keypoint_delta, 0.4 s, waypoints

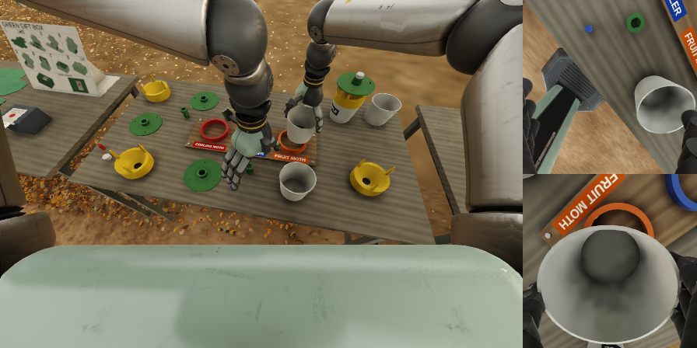R 160 476 513, 0 100 0, -70 0 72, 124, tips 0 -74 144, 23 61 147, 0 68 147, -23 61 147. L -19 400 262, 0 100 0, 77 0 64, 126, tips 0 84 140, 23 -82 142, 0 -82 142, -23 -82 142. Base. Head 0 60. Camera 627, 0 87 50, 100 0 0

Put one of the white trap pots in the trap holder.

R476517500492501514505499486t500510503i500495501m500494502r500492501 L500500500t500500500i500500500m500500500r500500500 B500500500
